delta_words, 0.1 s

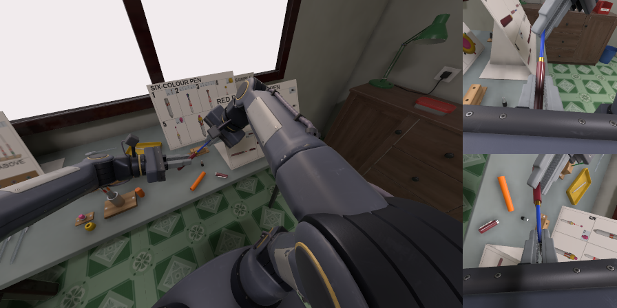R -72 329 387, -56 78 28, -67 -63 40, 5. L -148 377 348, 87 26 41, 42 0 -91, 12. Base. Camera 526, 0 71 71, 100 0 0

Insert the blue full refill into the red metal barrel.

R left 16 down 13 near 7 tipaway 0 close 5 L close 12 B500500500
